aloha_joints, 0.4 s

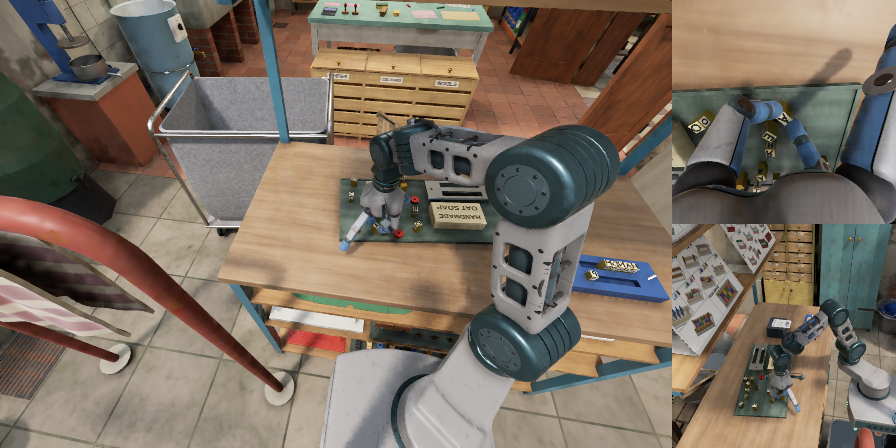R joints 37 -76 18 106 2 55 -12, 492 131 45, 3 0 -100, 65 76 2, 13, tips 0 -16 158, 126 0 136, 0 17 158, -123 0 138. Torso joints 546. Base. Camera 14 174 651, 60 9 -79, 15 -99 0
[0.653, -1.329, 0.317, 1.844, 0.030, 0.958, -0.217, 0.08, 0.000, -0.016, 0.158, 0.126, 0.000, 0.136, 0.000, 0.017, 0.158, -0.123, 0.000, 0.138, 0.546, 0.000, 0.000, 0.000]

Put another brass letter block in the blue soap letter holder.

[0.650, -1.293, 0.197, 1.796, 0.032, 1.130, -0.221, 0.00, 0.000, -0.010, 0.155, 0.127, 0.000, 0.136, 0.000, 0.008, 0.154, -0.126, 0.000, 0.135, 0.546, 0.000, 0.000, 0.000]
